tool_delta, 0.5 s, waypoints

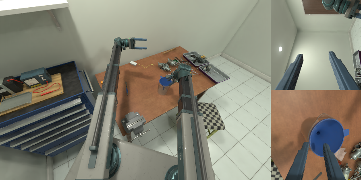R 293 677 627, -9 93 37, -15 -38 92, 30. L 78 428 807, 93 -12 -34, 8 99 -14, 55. Camera 1618, 0 78 63, 100 0 0

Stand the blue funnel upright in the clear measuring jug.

R502521450501500500500 L505447507499500500500
